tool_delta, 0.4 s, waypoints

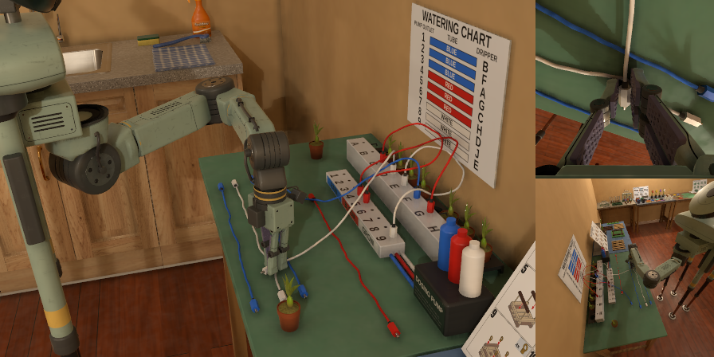R -33 699 1050, -2 100 -2, 62 0 -79, 13. Base. Camera 720, -3 44 90, 100 6 0

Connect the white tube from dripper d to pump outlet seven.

R502500496498506502493 B500500500
